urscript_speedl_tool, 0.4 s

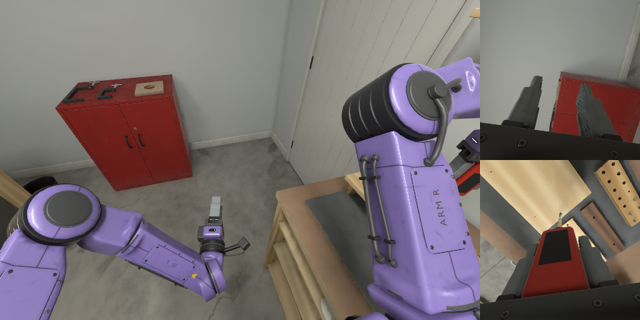R 525 344 300, 0 100 0, 97 0 -25, 46. L -74 528 352, 0 -2 100, 0 100 2, 44. Base. Head -15 43. Camera 656, 0 68 73, 100 0 0

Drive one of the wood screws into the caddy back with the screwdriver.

speedl(in_tool([0.001, -0.001, 0.023, 0.00, 0.00, 0.00]), a=5) # right
rq_move(156) # right
speedl(in_tool([0.000, 0.000, 0.000, 0.00, 0.00, 0.00]), a=5) # left
rq_move(135) # left
set_base([0.000, 0.000, 0.000])
set_head([0.00, 0.00])
